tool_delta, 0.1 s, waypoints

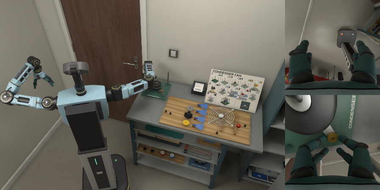R -8 1401 1607, -7 98 -19, -38 -20 -90, 27, tips 18 -22 130, 19 21 131, -19 18 130, -19 -18 130. L -818 1143 1361, 0 100 0, 98 0 18, 112, tips 19 66 131, 19 -66 131, -19 -66 131, -19 66 131. Base. Camera 1457, -2 69 73, 100 4 0

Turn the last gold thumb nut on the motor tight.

R500501492484504491501t500499501i500499500m500504502r500496501 L500500500500500500500r500500500 B500500500
